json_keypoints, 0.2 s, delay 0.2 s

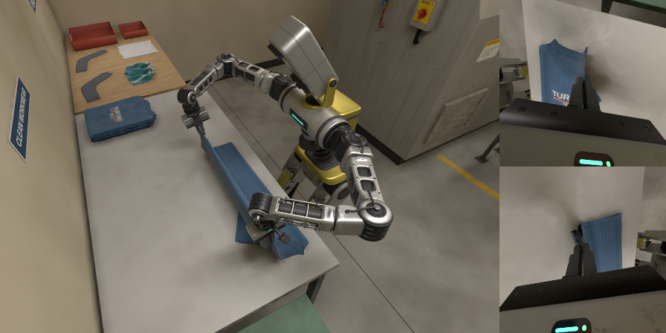R 399 -333 139, -18 0 -98, -98 0 18, 5. L 398 296 139, -18 0 -98, 98 0 -18, 4. Base. Camera 670 699 973, -31 -63 -71, -89 46 -1
{"right": {"points": [421.3, -333.4, 257.1, 411.2, -333.2, 136.9, 387.0, -333.2, 141.5]}, "left": {"points": [420.1, 295.6, 257.0, 410.3, 296.0, 136.8, 386.2, 296.1, 141.2]}, "base": [0.0, 0.0, 0.000]}

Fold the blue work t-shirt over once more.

{"right": {"points": [460.0, -332.8, 228.7, 444.9, -332.7, 108.9, 419.1, -332.6, 115.1]}, "left": {"points": [458.6, 296.4, 228.1, 443.4, 296.5, 108.4, 418.2, 296.5, 114.4]}}
